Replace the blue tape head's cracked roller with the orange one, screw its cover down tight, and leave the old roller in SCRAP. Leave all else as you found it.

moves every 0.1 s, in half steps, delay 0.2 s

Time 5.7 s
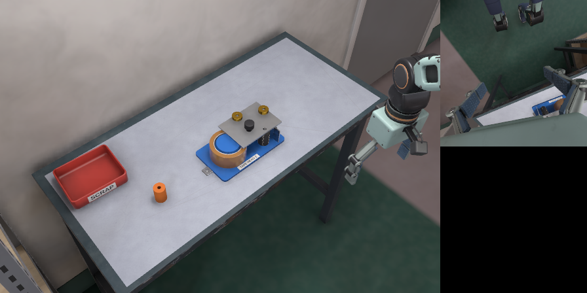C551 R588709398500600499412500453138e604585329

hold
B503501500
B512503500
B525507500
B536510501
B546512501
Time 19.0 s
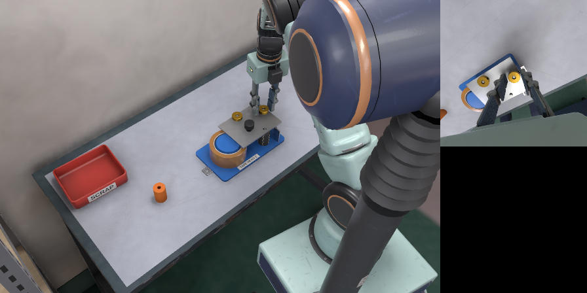C551 R530733470500600500593500536037e530604404

hold
R500500500500498500483
hold
hold
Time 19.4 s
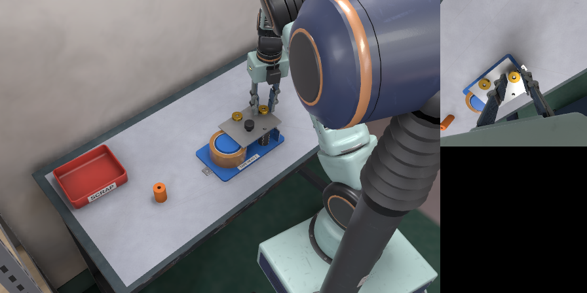C551 R530733470500600500595500531037e529605403

hold
hold
hold
R497500500500492500490
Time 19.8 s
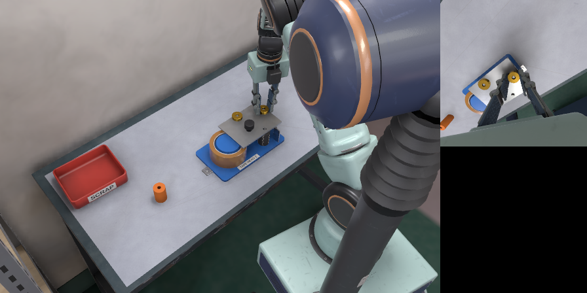C551 R530733470500600500595500532027e529605403

R498500501500450500500
R500500500500406500500
R500500500502384499500
R500500500502382499500
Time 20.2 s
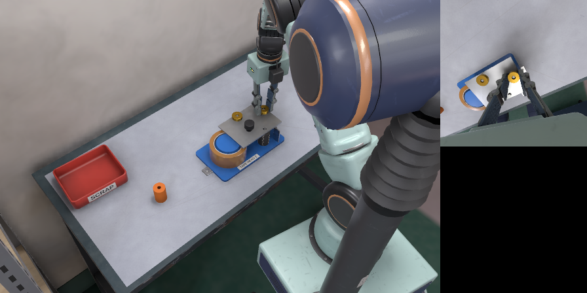C551 R530733470500600500584500555027e530604404

R500500500502382499500
R500500500502384499500
R501500502502384499500e540494511
R501500502502384499500
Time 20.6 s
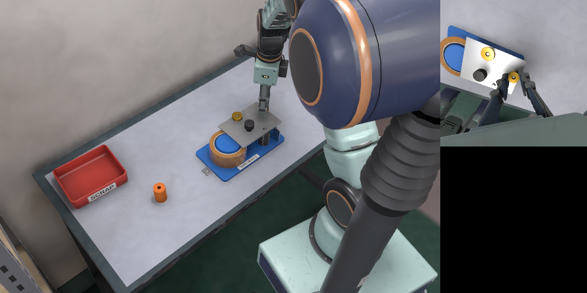C551 R530733470500600500510500600027e538602406

R501500502502382499500
R501500502502384499500
R501500502500382500500
R503500503500382500500
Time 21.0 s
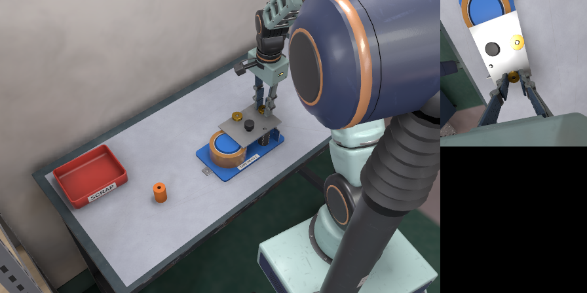C551 R530733470500600500429500570027e546601408

R503502503500382500500
R503502503500384497500
R503502503500382497500
R503502503500384497500e539508512
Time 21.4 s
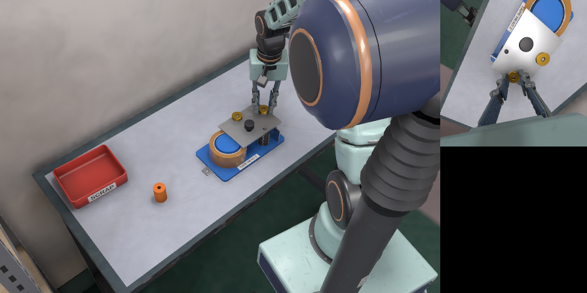C551 R530733470499600500400499499027e553601410

R503502503500384497500
R503502503499380498500
R501502502499382498500
R501502502500382497500
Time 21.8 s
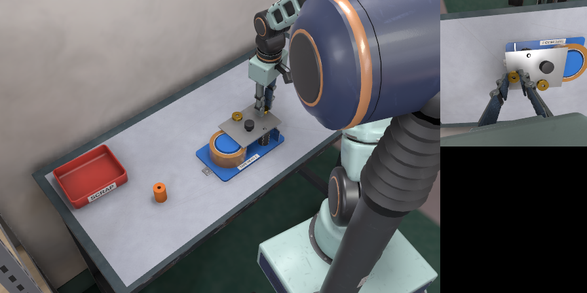C551 R530733470500600500438500422027e561603412

R501502502499384498500
R501504502499384498500
R501504502499382498500
R503504500499382498500e544520516
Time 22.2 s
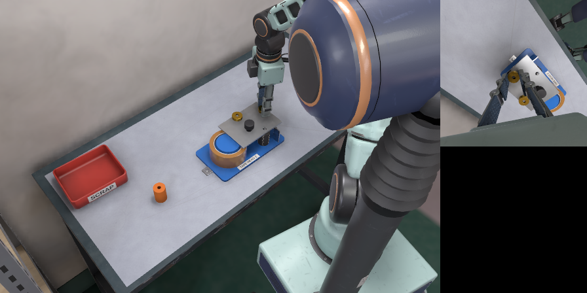C551 R530733470500600500533500406027e569605415

R503504500499384498500
R503504500499386498500
R503504500499398498500
R503504500497412497500
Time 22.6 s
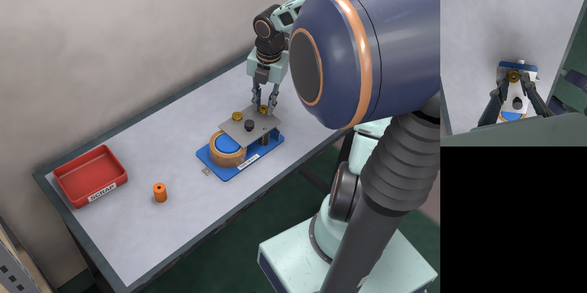C551 R529732470499600501594501466027e578609418

R503504500497434497500
R503504500499454498510
R503504500499476498500
hold
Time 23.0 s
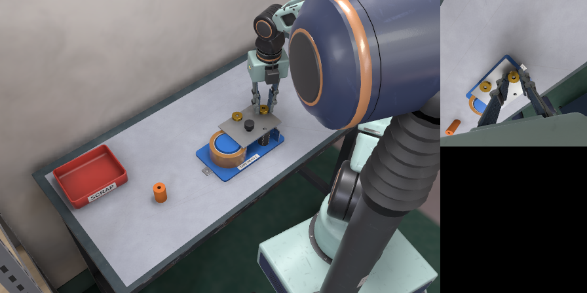C551 R529732470499600500597501525027e584613420

hold
R502502499500510500500
R502502499500550500500
R499500498500594500500
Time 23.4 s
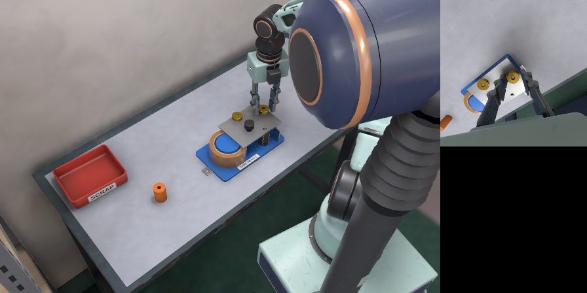C551 R530733470500600500595500531037e585614420

R497498500502616499500
R500498500503618500500e466480487
R500500500501620502500
R503500500501618502500
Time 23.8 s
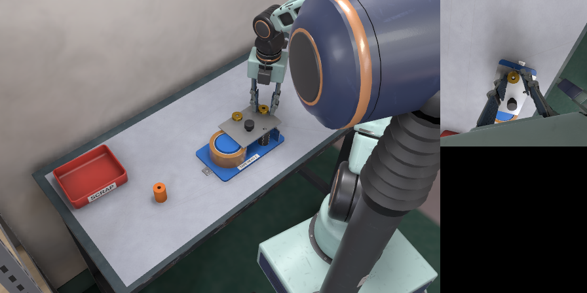C551 R530733470500600500593500462037e578610418

R498498501500618500500
R499498498500618500500
R500500500501616502500
R500500500501616502500
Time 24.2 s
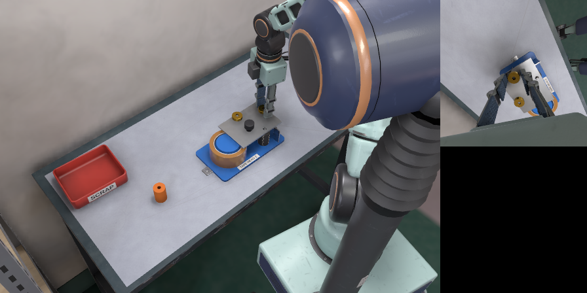C551 R530733470500600500527500404037e571606416

R500500500500616500500
R500500500500618500500
R500500500500616500500
R500498500501616502500
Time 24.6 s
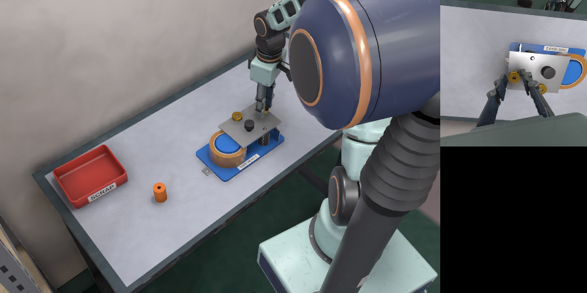C551 R530733470500600500442500418037e562603413

R498498501501618502500
R499500498500618500500
R499500498500618500500
R500500500500618500500
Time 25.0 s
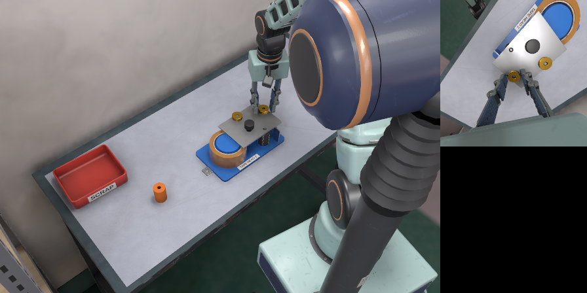C551 R530733470500600500400500493037e555602410

R500500500501616502500
R500500500501620502500
R499500498498618501500e474502493
R500500500498616501500
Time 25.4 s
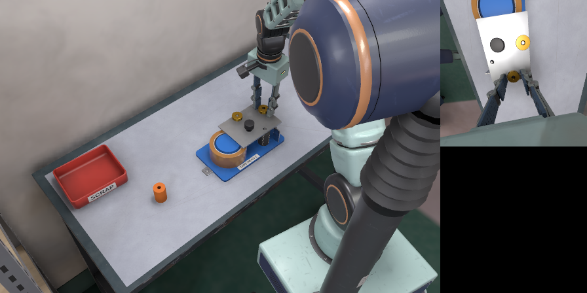C551 R530733470500600500425500566037e547601408

R501500502500618500500
R499500498500618500500
R499500498500620500500
R500500500500618500500
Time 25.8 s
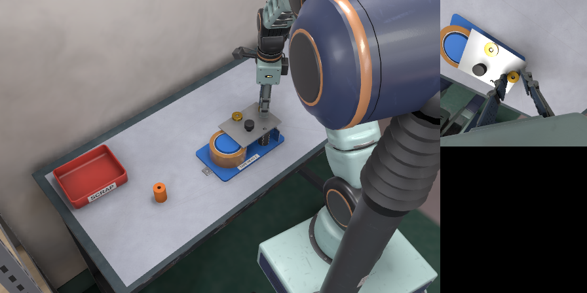C551 R530733470500600500515500599037e540602406

R498500501500618500500
R498502501498608501500
R500502500500568500500
hold
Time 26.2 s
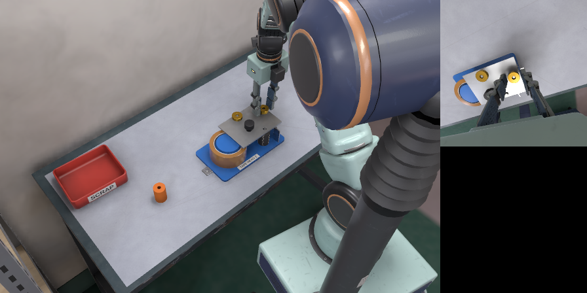C551 R530733470500600500587500549037e531604404

R502500499500502500500
R500500500
R500500500500500500483
hold
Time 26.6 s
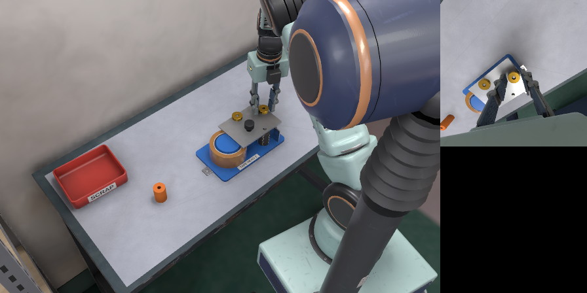C551 R530733470500600500595500531037e529605403

hold
hold
hold
hold
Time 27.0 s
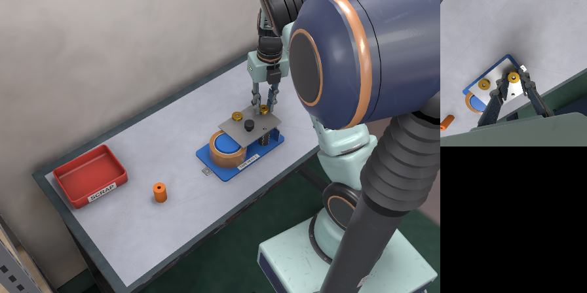C551 R530733470500600500595500531027e529605403

R499500498500490500490
R499500498500450500500
R500500500500406500500
R500500500500386500500
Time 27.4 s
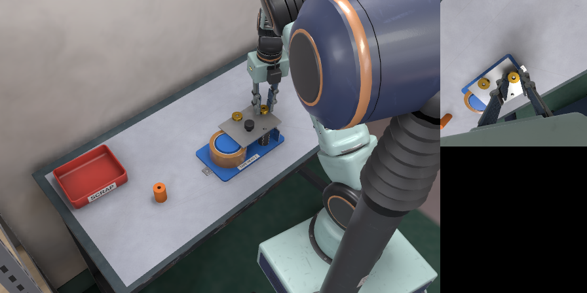C551 R530733470500600500592500538027e529605403

R500500500502384499500e542490510
R500500500502384499500
R501500502502382499500
R501500502502382499500
